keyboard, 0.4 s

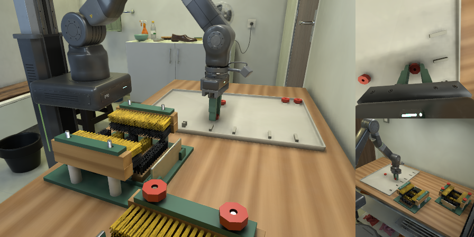R 112 280 707, 0 100 0, -46 0 -89, 27. Base. Camera 301, 0 38 92, 100 1 0

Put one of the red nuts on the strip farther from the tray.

> r5 s1 x12
